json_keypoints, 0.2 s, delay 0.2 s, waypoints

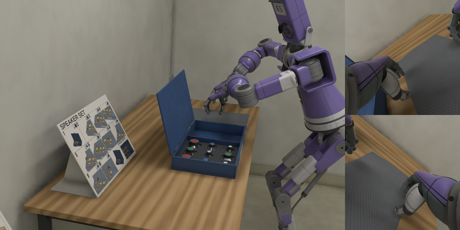R 425 -301 74, 1 0 -100, 98 -18 1, 48, tips 15 16 124, 21 78 125, 4 78 125, -12 79 122. L 467 -93 77, 0 0 -100, -98 21 0, 48, tips 15 -15 124, 21 -78 125, 4 -78 125, -12 -79 122. Base. Camera 648 2037 771, 2 -95 -32, -100 -4 4
{"right": {"points": [423.9, -300.7, 194.2, 391.6, -295.1, 74.0, 458.2, -307.0, 74.5], "thumb": [15.2, 15.5, 124.1], "index": [20.7, 78.2, 125.3], "middle": [4.1, 78.1, 125.1], "ring": [-12.2, 78.9, 121.8]}, "left": {"points": [466.1, -92.5, 196.7, 433.4, -85.8, 76.6, 499.7, -99.9, 76.8], "thumb": [14.8, -15.3, 124.4], "index": [20.8, -78.0, 125.5], "middle": [4.3, -78.3, 125.4], "ring": [-12.5, -79.0, 121.7]}, "base": [0.0, 0.0, 0.000]}

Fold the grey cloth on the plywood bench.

{"right": {"points": [424.1, -311.0, 172.6, 391.2, -305.3, 52.5, 457.8, -317.7, 52.8], "thumb": [15.3, 15.2, 124.1], "index": [20.7, 78.0, 125.4], "middle": [4.2, 79.0, 125.4], "ring": [-12.3, 79.2, 121.5]}, "left": {"points": [464.6, -103.7, 172.4, 431.6, -98.0, 52.4, 497.4, -110.9, 52.4], "thumb": [14.9, -15.2, 124.4], "index": [20.8, -77.8, 125.5], "middle": [4.3, -78.1, 125.4], "ring": [-12.5, -78.7, 121.7]}, "base": [0.2, 0.1, 0.000]}
